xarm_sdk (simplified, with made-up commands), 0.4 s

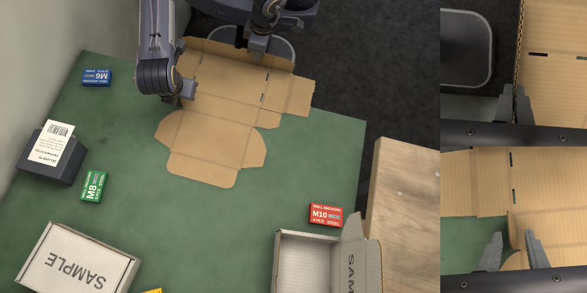R 555 -80 870, -42 0 -91, -1 100 0, 30. L 372 86 850, -1 0 -100, 100 0 -1, 3. Base. Camera 961 142 1629, -34 -9 -93, -28 96 1
right.set_servo_cartesian([555.5, -80.0, 870.3, 180.0, -25.1, -179.6])
right.set_gripper_position(229)
left.set_servo_cartesian([371.6, 86.3, 849.9, -179.6, 0.1, 90.2])
left.set_gripper_position(20)
base.move(0.0, 0.0, 0.0)

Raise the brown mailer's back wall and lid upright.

right.set_servo_cartesian([555.1, -80.3, 869.6, 180.2, -25.2, -179.8])
right.set_gripper_position(0)
left.set_servo_cartesian([371.4, 86.2, 849.7, -179.3, -0.2, 90.1])
left.set_gripper_position(0)
base.move(0.1, 0.1, 0.0)
